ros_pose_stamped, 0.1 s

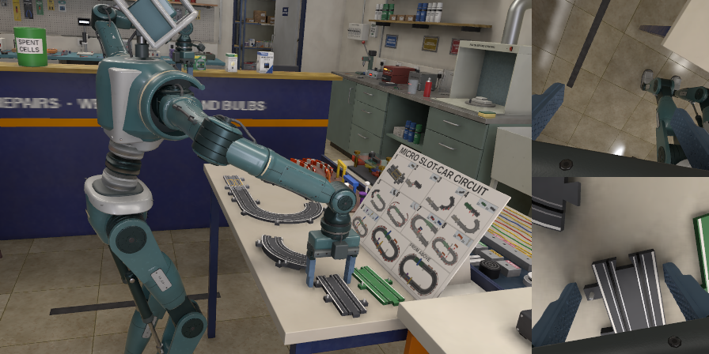R 281 -634 7, -1 0 -100, 97 -25 -1, 85. L 326 445 320, 0 0 -100, 0 -100 0, 110. Base. Camera -359 -1364 581, 49 81 -33, 86 -50 6
right_pose: {position: {x: 0.2808, y: -0.6336, z: 0.0073}, orientation: {x: -0.792, y: -0.611, z: 0.002, w: 0.002}}
right_gripper: {position: 0.0852}
left_pose: {position: {x: 0.3263, y: 0.4454, z: 0.3197}, orientation: {x: 1.000, y: 0.001, z: 0.001, w: 0.000}}
left_gripper: {position: 0.1100}
base: {forward: 0.0000, left: 0.0000, turn_left: 0.000}

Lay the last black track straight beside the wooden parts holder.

right_pose: {position: {x: 0.2808, y: -0.6337, z: 0.0075}, orientation: {x: -0.792, y: -0.610, z: 0.002, w: 0.002}}
right_gripper: {position: 0.0612}
left_pose: {position: {x: 0.3264, y: 0.4454, z: 0.3196}, orientation: {x: 1.000, y: 0.001, z: 0.001, w: 0.000}}
base: {forward: -0.0001, left: -0.0001, turn_left: 0.000}
